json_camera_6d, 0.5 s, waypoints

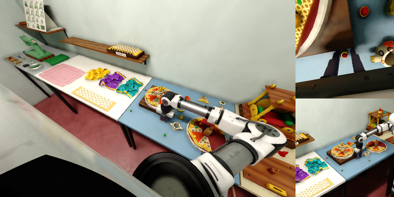R 114 151 713, -1 68 74, 89 33 -30, 29. Base. Camera 1446, 0 -67 -74
{"arm": {"position": [0.114, 0.151, 0.713], "rotation": [0.449, -0.656, 0.606, 0.894, 0.334, -0.300], "gripper": 0.029}, "base": [0.000, 0.000, 0.000]}

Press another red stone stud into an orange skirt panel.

{"arm": {"position": [0.113, 0.146, 0.707], "rotation": [0.449, -0.656, 0.607, 0.894, 0.334, -0.300], "gripper": 0.000}, "base": [0.000, 0.000, 0.000]}
